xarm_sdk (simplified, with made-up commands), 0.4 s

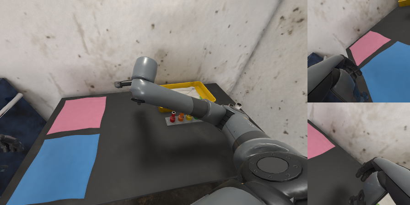R 561 -130 939, 2 3 -100, 99 -14 1, 48, tips 17 15 123, 26 79 124, 6 79 125, -15 79 121. L 461 341 913, -1 -1 -100, -97 26 0, 43, tips 17 -18 123, 26 -77 125, 6 -79 124, -15 -80 121. Base. Camera 127 -32 1311, 68 -28 -68, -38 -92 0
right.set_servo_cartesian([561.1, -130.3, 939.3, 179.2, -1.8, 82.0])
right.set_gripper_position(424)
right.move_thumb(16.8, 14.9, 123.4)
right.move_index(26.5, 79.1, 124.4)
right.move_middle(5.6, 79.5, 124.6)
right.move_ring(-15.5, 79.3, 121.3)
left.set_servo_cartesian([460.6, 340.5, 913.0, 179.8, -0.8, -104.8])
left.set_gripper_position(383)
left.move_thumb(17.0, -18.4, 123.5)
left.move_index(26.3, -77.3, 124.9)
left.move_middle(5.6, -78.8, 124.2)
left.move_ring(-15.5, -79.6, 121.3)
base.move(0.0, 0.0, 0.0)

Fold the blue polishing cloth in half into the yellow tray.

right.set_servo_cartesian([518.2, -45.2, 923.8, 179.2, -1.3, 79.1])
right.set_gripper_position(427)
right.move_thumb(16.9, 14.0, 123.4)
right.move_index(26.6, 79.8, 124.4)
right.move_middle(5.6, 79.9, 124.8)
right.move_ring(-15.6, 79.1, 121.3)
left.set_servo_cartesian([461.1, 339.7, 907.5, 180.3, -0.9, -104.8])
left.set_gripper_position(425)
left.move_thumb(16.9, -14.5, 123.3)
left.move_index(26.4, -79.7, 124.6)
left.move_middle(5.6, -79.0, 124.2)
left.move_ring(-15.7, -79.3, 121.3)
base.move(0.1, 0.0, 0.0)
